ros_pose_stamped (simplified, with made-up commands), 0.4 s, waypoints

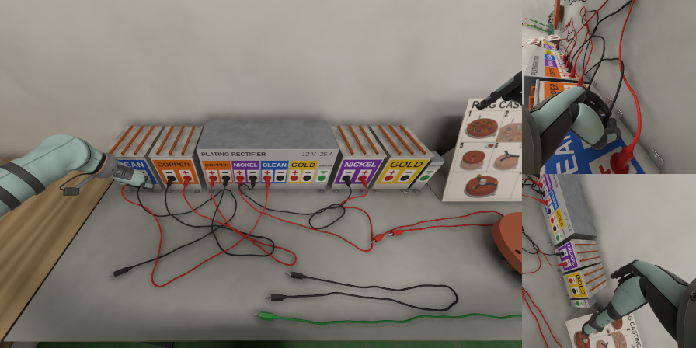R 472 -409 343, 11 -27 -96, 93 36 0, 61, tips 13 -11 103, 13 89 104, 5 37 63. L 584 364 43, 40 19 -90, 0 98 20, 0, tips 16 -30 89, 16 -50 91, 6 -36 59. Base. Head 0 34. Camera 184 1 509, 70 0 -72, 0 -100 0
right_pose: {position: {x: 0.4721, y: -0.4086, z: 0.3430}, orientation: {x: 0.558, y: 0.817, z: -0.085, w: 0.122}}
right_gripper: {position: 0.0608}
right_thumb: {thumb_x: 0.0128, thumb_y: -0.0106, thumb_z: 0.1032}
right_index: {index_x: 0.0130, index_y: 0.0889, index_z: 0.1039}
right_middle: {middle_x: 0.0050, middle_y: 0.0368, middle_z: 0.0625}
left_pose: {position: {x: 0.5844, y: 0.3641, z: 0.0435}, orientation: {x: 0.022, y: 0.973, z: 0.100, w: 0.205}}
left_gripper: {position: 0.0001}
left_thumb: {thumb_x: 0.0157, thumb_y: -0.0299, thumb_z: 0.0894}
left_index: {index_x: 0.0157, index_y: -0.0495, index_z: 0.0908}
left_middle: {middle_x: 0.0056, middle_y: -0.0358, middle_z: 0.0594}
base: {forward: 0.0000, left: 0.0000, turn_left: 0.000}
head: {pan: 0.000, tilt: 0.600}

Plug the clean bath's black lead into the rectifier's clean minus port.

right_pose: {position: {x: 0.4704, y: -0.4097, z: 0.3433}, orientation: {x: 0.558, y: 0.817, z: -0.084, w: 0.122}}
right_gripper: {position: 0.0605}
right_thumb: {thumb_x: 0.0126, thumb_y: -0.0103, thumb_z: 0.1033}
right_index: {index_x: 0.0134, index_y: 0.0890, index_z: 0.1042}
right_middle: {middle_x: 0.0048, middle_y: 0.0364, middle_z: 0.0632}
left_pose: {position: {x: 0.5836, y: 0.3633, z: 0.0451}, orientation: {x: 0.022, y: 0.974, z: 0.101, w: 0.204}}
left_gripper: {position: 0.0092}
left_thumb: {thumb_x: 0.0140, thumb_y: -0.0235, thumb_z: 0.0905}
left_index: {index_x: 0.0147, index_y: -0.0544, index_z: 0.0923}
left_middle: {middle_x: 0.0055, middle_y: -0.0369, middle_z: 0.0616}
